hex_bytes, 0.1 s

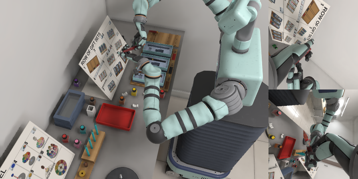R -2 821 897, -55 74 -38, 56 0 -83, 2, tips 13 30 104, 14 52 105, 5 38 53. L -42 780 880, -37 -78 51, 51 -63 -59, 0, tips 51 -82 67, 19 -48 72, 4 -48 76. Base. Camera 1142, 0 79 61, 100 0 0

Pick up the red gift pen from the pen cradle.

800800800800800800FFF8008008008008008008008008007D780B7F5800800800FFF7C17DE7EC80080D7E280080C7EA800800800
